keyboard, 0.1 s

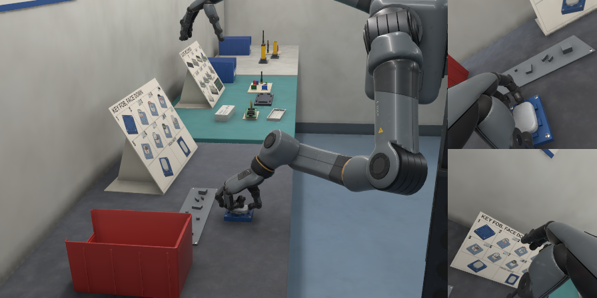R -66 191 1483, 0 100 0, -91 0 41, 96, tips 17 -13 122, 29 106 123, 6 107 125, -18 107 121. L 27 624 1240, 0 100 10, 100 -1 4, 29, tips 17 -15 108, 27 -78 109, 6 -44 74, -13 -40 66. Camera 1446, -1 34 94, 100 2 0

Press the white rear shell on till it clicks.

L> r3
